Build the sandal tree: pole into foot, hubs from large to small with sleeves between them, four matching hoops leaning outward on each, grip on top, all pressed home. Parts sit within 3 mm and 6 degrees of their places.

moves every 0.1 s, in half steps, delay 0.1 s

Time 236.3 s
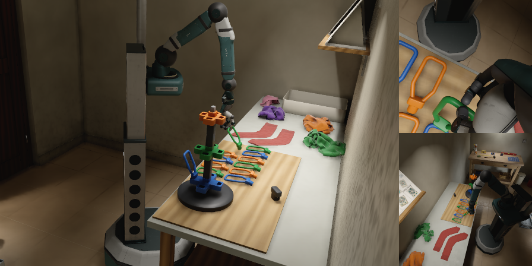C522 R553681713549575456449566555000t518535607i519554608m506545563e522536727

R484478462504568483500
R484476462504568483500
R484476460506568483500
R484476460506566483500
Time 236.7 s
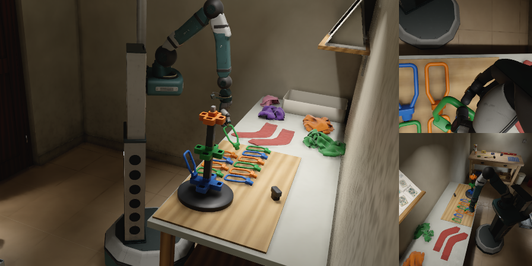C522 R549675704530572437491567573000t518535607i519554608m506545563e517532723

R484476460506566483500
R483474458508568483500
R485472457508568483500
R483472458510566483500
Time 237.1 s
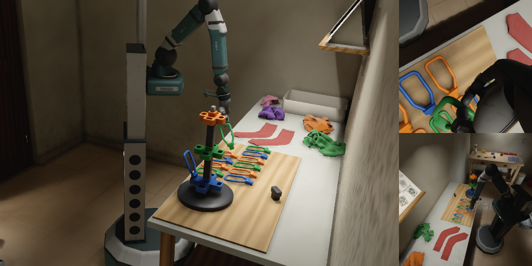C522 R544670695506574433538561570000t518535607i519554608m506545563e510528719

R483474456510566485500
R481472456510566485500
R481472456512566483500
R481472454512566483500
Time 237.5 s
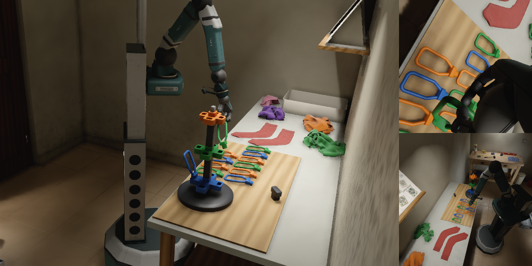C522 R540664686483580442574549546000t518535607i519554608m506545563e502524716

R479472454512566483500
R479470454512566483500
R477470454512566483500
R475472452512564483500
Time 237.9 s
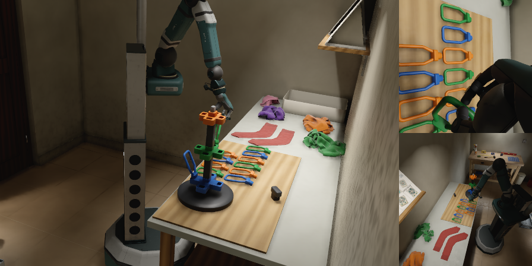C522 R535658678470588463594534506000t518535607i519554608m506545563e494521715

R475472452512564483500
R473472453512564483500
R471470453514566480500
R471470453514566480500
